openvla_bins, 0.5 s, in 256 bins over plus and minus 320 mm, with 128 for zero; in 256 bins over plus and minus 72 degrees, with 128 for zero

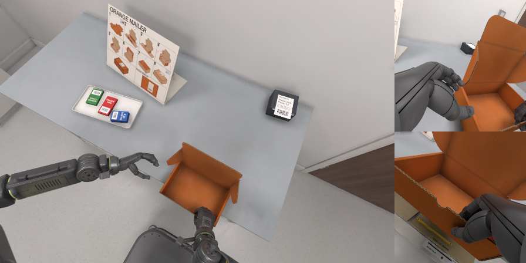R -2 321 737, -28 30 91, 35 -85 39, 0, tips 13 32 104, 19 44 106, 4 43 105, -10 43 102, -23 42 92. L -165 141 695, 73 60 34, -49 80 -35, 39, tips 13 -13 104, 18 -66 105, 3 -65 105, -10 -66 103, -23 -68 92. Base. Camera 851, 2 -39 -92

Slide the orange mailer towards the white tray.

128 128 128 128 128 128 2 130 135 121 127 123 124 128 126 127 129 126 127 128 127 128 128 128 128 128 128 128 125 128 128 128 128 128 128 128 128 128 128 128 128 128 128 128 128 128 128
